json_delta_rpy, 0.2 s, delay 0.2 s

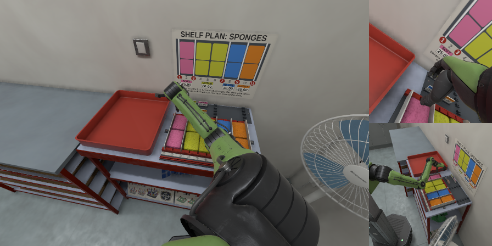R 562 -540 93, 6 -15 -99, 49 -86 16, 63, tips 15 5 125, 23 81 125, 6 83 125, -10 40 66. Base. Head -49 46. Camera 103 -61 617, 46 -52 -72, -75 -66 0

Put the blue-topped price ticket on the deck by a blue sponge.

{"arm": {"position": {"x": -11.7, "y": -19.2, "z": -13.9}, "rotation": {"roll": -2.6, "pitch": -1.0, "yaw": 0.7}, "grip": 0.31, "thumb": {"thumb_x": 0.0, "thumb_y": 7.2, "thumb_z": 0.5}, "index": {"index_x": 0.0, "index_y": -7.2, "index_z": -0.1}, "middle": {"middle_x": 0.0, "middle_y": -7.7, "middle_z": 0.1}}}
